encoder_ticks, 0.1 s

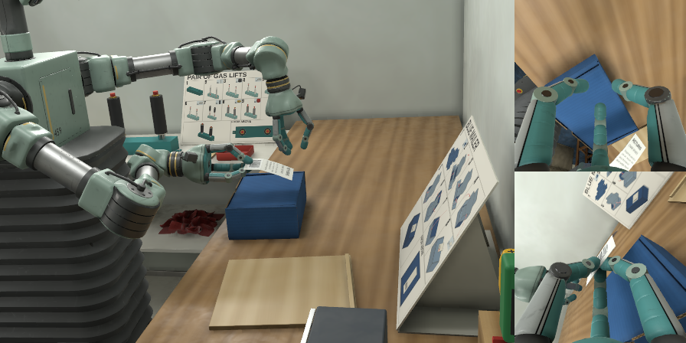R joints 59 15 -95 121 18 -130 -45, 534 4 169, 100 5 -7, -7 3 -100, 0, tips 0 -8 146, 6 3 146, -5 3 146. L joints 91 29 -87 77 -130 106 15, 624 182 159, 15 0 -99, 99 0 15, 36, tips 0 26 147, 23 -13 146, -22 -13 147. Torso joints 345. Base. Camera 791 -1328 583, -17 94 -30, 99 14 -9
2716,2219,971,3429,2247,564,1534,0,0,-8,146,6,3,146,-5,3,146,3087,2377,1055,2923,569,3253,2216,36,0,26,147,23,-13,146,-22,-13,147,345,0,0,2048

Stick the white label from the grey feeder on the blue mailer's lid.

2664,2112,1028,3360,2311,496,1504,9,0,8,137,-12,-7,132,13,-8,132,3088,2377,1055,2923,569,3253,2215,36,0,26,147,23,-14,147,-23,-13,147,344,0,0,2048
